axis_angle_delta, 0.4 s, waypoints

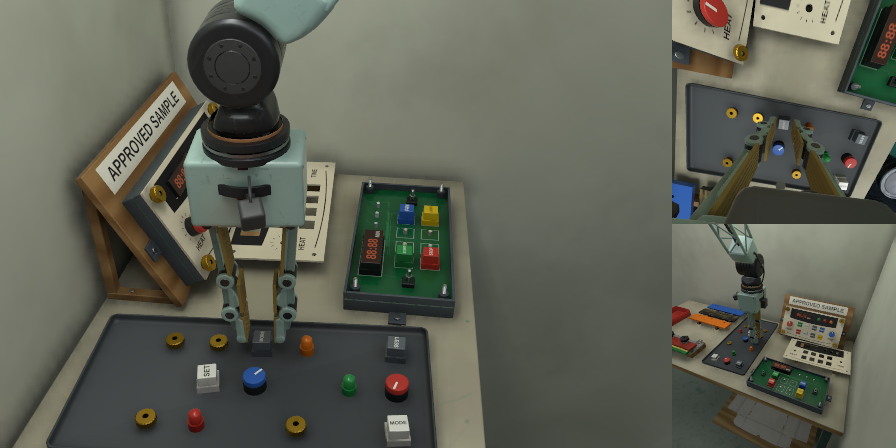R 868 77 55, 0 0 -100, -99 -12 0, 33. Base. Camera 707 673 604, 10 -83 -56, -99 -12 0

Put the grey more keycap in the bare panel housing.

position: 0.0 0.0 -1.3; rotation: -0.06 -0.54 0.84 0.3
base: 0.0 0.0 0.0
